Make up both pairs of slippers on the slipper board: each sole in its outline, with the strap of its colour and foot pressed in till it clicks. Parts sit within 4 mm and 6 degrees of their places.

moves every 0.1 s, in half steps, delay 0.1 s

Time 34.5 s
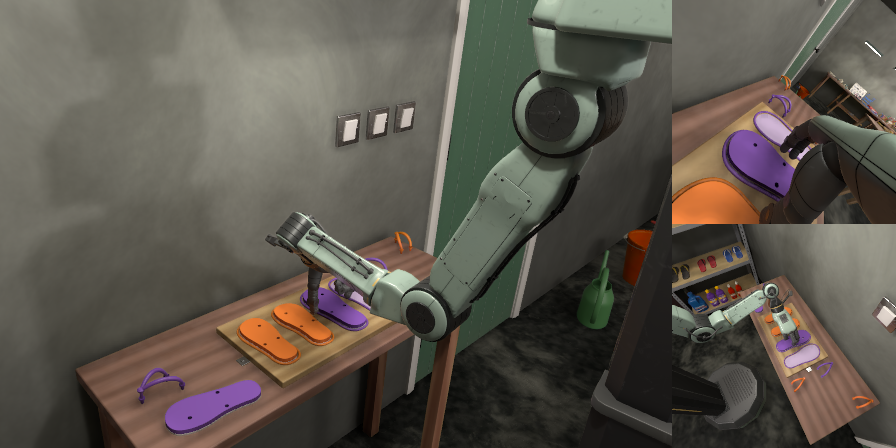C525 R504687541503600501567497574086t520504649i531608650m508608650r487548579e549636460

R445498423502458501500
R446500424500458503500
R445502426497456503500
R445502426497456503500
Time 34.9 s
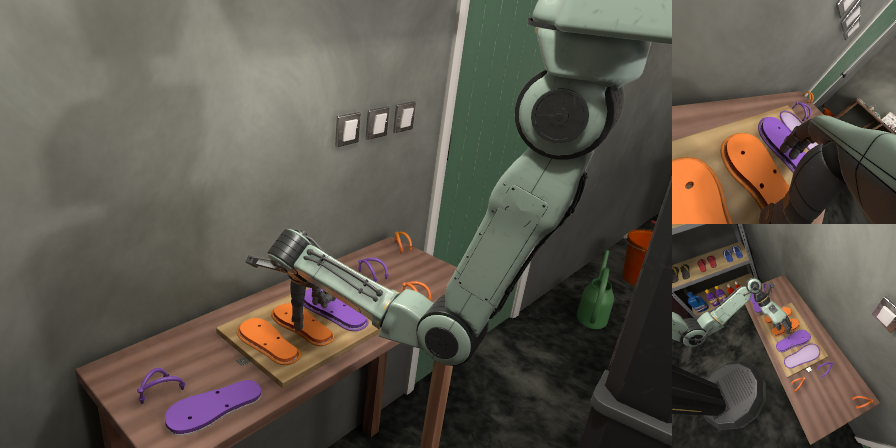C525 R492686524502600503540496591086t520504649i531608650m508608650r487548579e555639449

R446500424500458503500
R446500424500458503500
R445500426499456504500
R445502426497456503500
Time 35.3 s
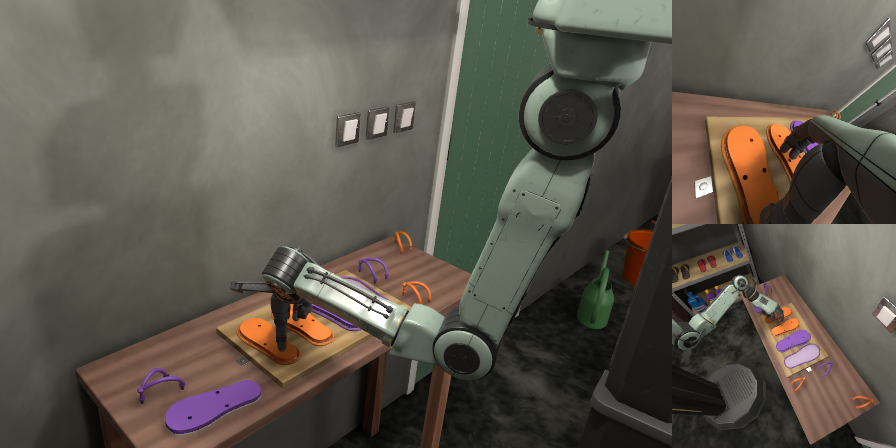C525 R480686508499600504508496600086t520504649i531608650m508608650r487548579e560641442

R445502426497458503500
R448502425497458503500
R446500427499456504500
R445500426497458503500
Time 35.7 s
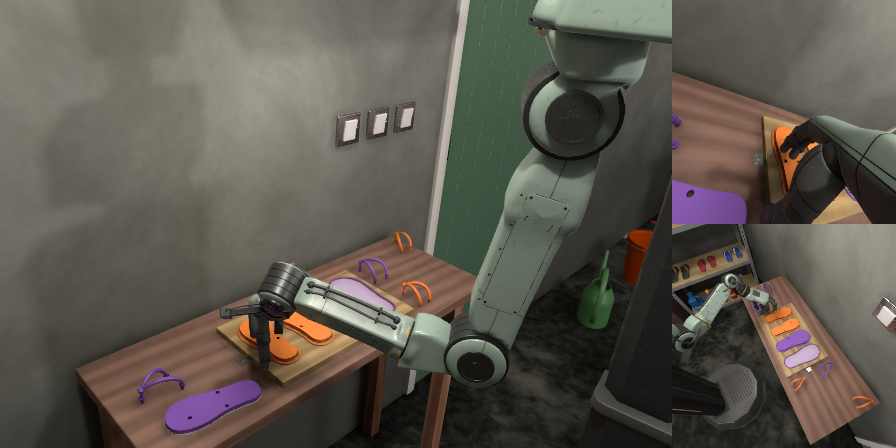C525 R468687491497600503476497597086t520504649i531608650m508608650r487548579e563642439

R445502423497460503500
R443504424497464503500
R447512430497472503500
R453518438497482503500
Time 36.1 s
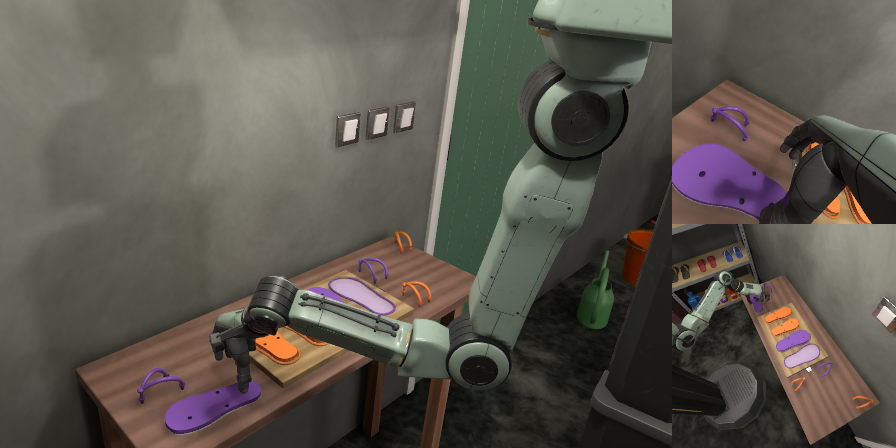C525 R456687474495600501449497586086t520504649i531608650m508608650r487548579e563642437

R469522459
R484522482497498500500
R494516495
R498510499
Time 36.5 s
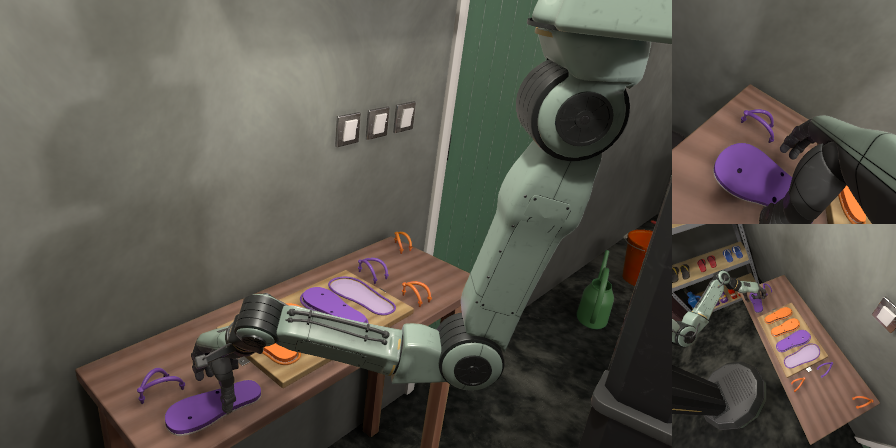C525 R450692466495600500444497583086t520504649i531608650m508608650r487548579e559641437

hold
hold
hold
R500510500t500504500i500497500m500497500
R502520501i500498500m500499500
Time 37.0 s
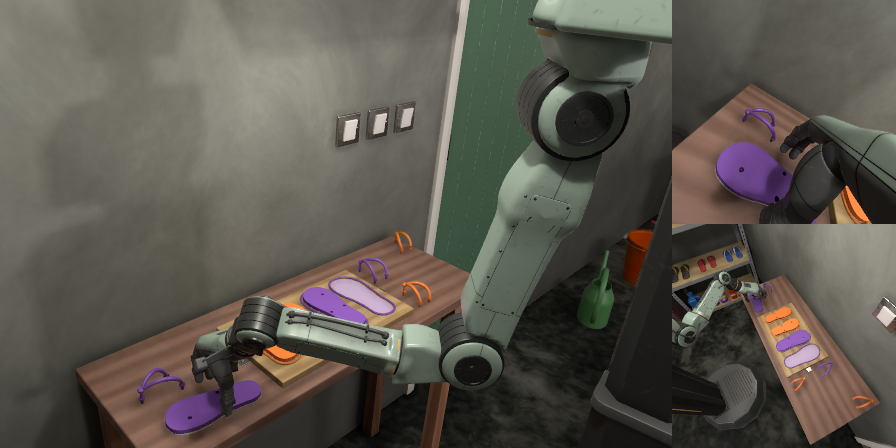C525 R450693466494600499444497583086t519504649i531608650m508608650r487548579e559641437

R502524501t500507500i499496500m500496499r500500498
R500522500t500501500i500499500m500498500r500500501
R500516500t500503500i500498500m500498500r500500501
R500508500t500498500i501500500
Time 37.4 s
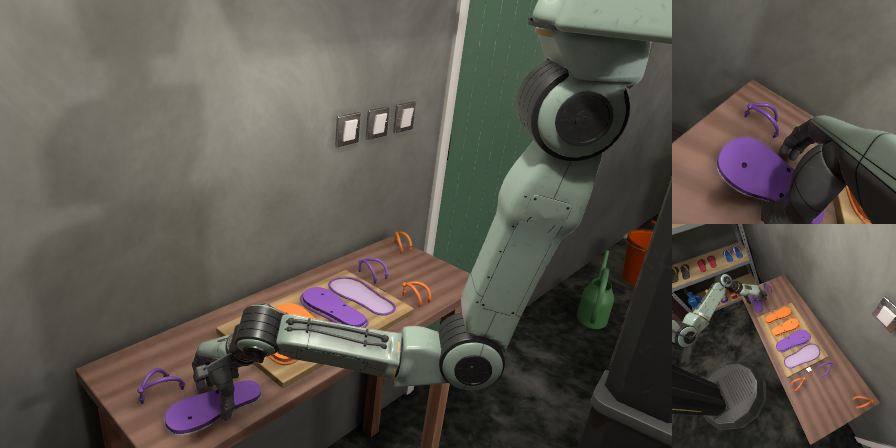C525 R450698466495600499444498583077t520509649i531605650m508605649r487548579e559641437

Rt500499500i500500501
Ri500501500
R500500500
Ri500500499
Rt500502500i500499500m500498500
Rt500505500i500496500m500495500
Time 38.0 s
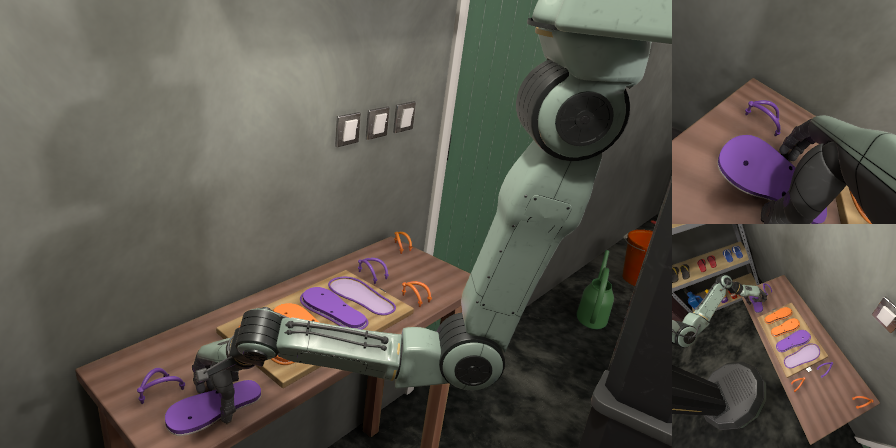C525 R450699466494600499444498583078t520508649i531605650m508604650r487548580e560641437

Rt500509500i500493500m500492500
Rt500511500i500490500m500490500
Rt500511500i500489500m500489500
Rt500498500i499500500
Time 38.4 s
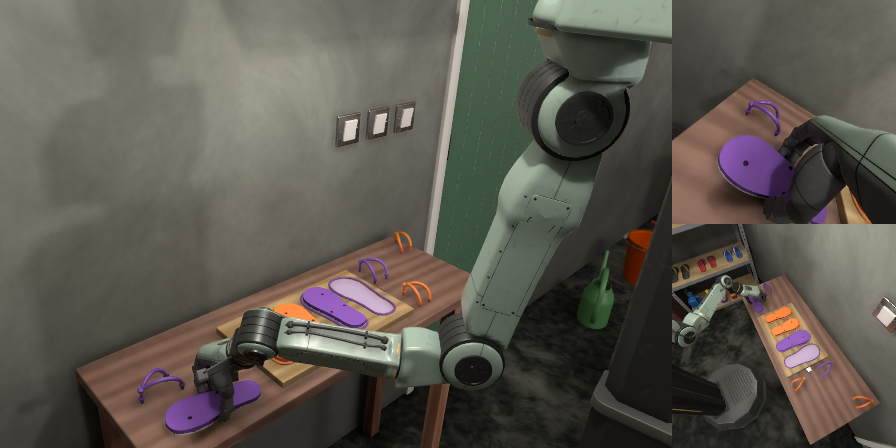C525 R450699466494600499444498583063t520515649i531599650m508596650r487548580e559641437

Rt500503500i499500500m500500499r500500499
Rt501508499i499499500m500500499r500500497
R500498500t501513499i500496500m500500499r500500496
R500488500t500510499m500497499
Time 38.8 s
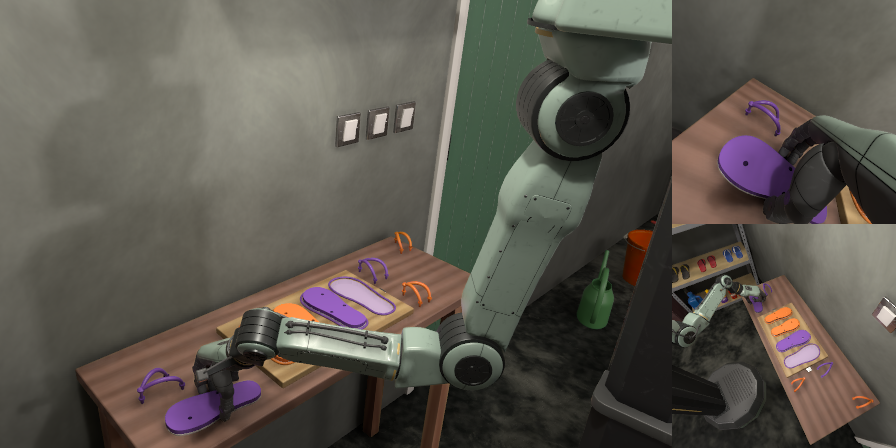C525 R450699466494600499444498583062t520516649i530598650m508595650r487548578e559641437

R500474500t500510499i500493499m500494499r500500496
R502452501i500492499
R506438508500504500500m500494499r500500497
R524450530500512500500r500501497
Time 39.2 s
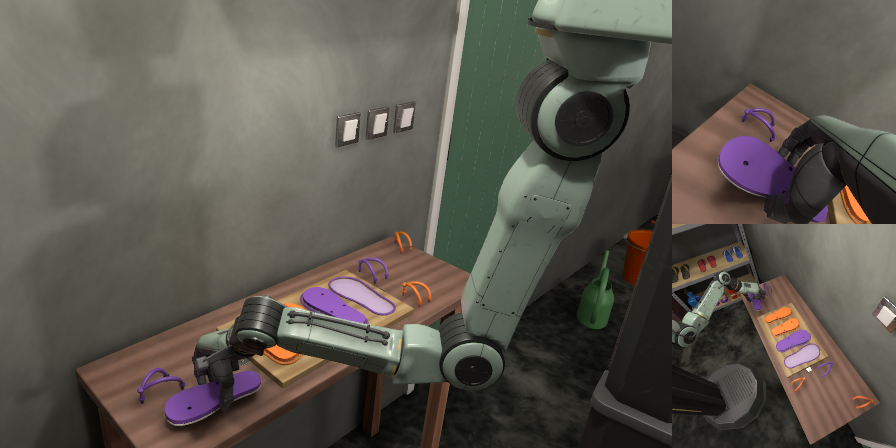C525 R450691467494600499444497583059t520517649i531596650m508594649r487548574e560641437

R543472554500522500500
R556488570500530500500t501510499i499495500r500501497
R561494577501534498500
R561498580501536498500r500501497
